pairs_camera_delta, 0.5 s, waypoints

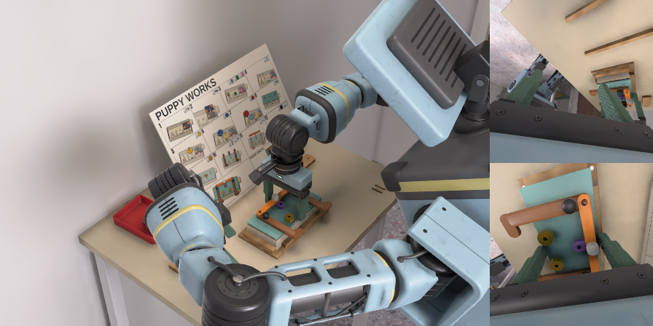R 95 101 1485, 2 78 63, -77 -39 51, 85. L -25 175 1282, 51 63 59, -15 -61 78, 90. Base. Camera 1068, -1 -78 -63

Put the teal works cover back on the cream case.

R: position x=+0 y=+4 z=+3 grip=+15 | L: position x=+0 y=+0 z=+0 | base forward=+0 left=+0 turn_left=+0.0
